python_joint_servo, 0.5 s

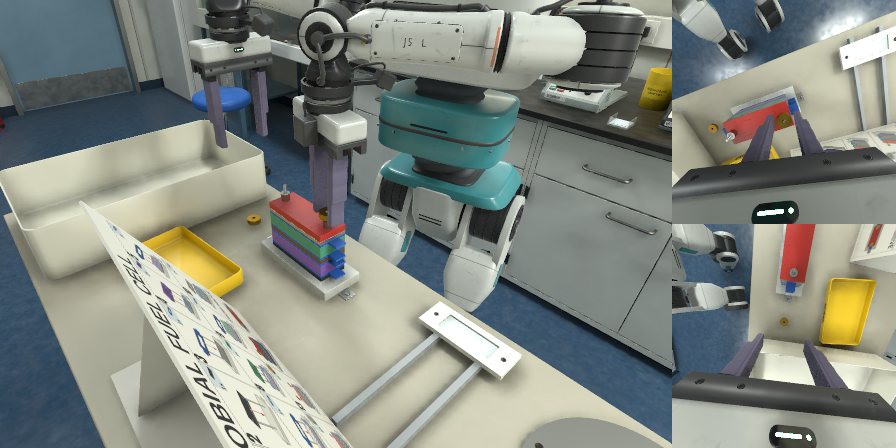R joints 114 56 -100 112 -74 94 -21, 411 -253 197, 0 0 -100, 97 -24 0, 75. L joints 99 7 -93 79 99 -90 46, 470 -18 145, 0 0 -100, 43 90 -1, 37. Torso joints 330. Base. Camera 930 305 499, -69 -46 -56, -56 83 1
right.servo_j([1.993, 0.980, -1.752, 1.951, -1.290, 1.643, -0.367])
right.gripper.move(0.075)
left.servo_j([1.723, 0.128, -1.619, 1.378, 1.729, -1.569, 0.798])
left.gripper.move(0.037)
torso.move(0.330)
base.move(0.000, 0.000, 0.000)

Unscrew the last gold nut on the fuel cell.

right.servo_j([1.991, 0.981, -1.753, 1.953, -1.293, 1.640, -0.366])
left.servo_j([1.694, 0.127, -1.583, 1.382, 1.691, -1.593, -0.287])
torso.move(0.331)
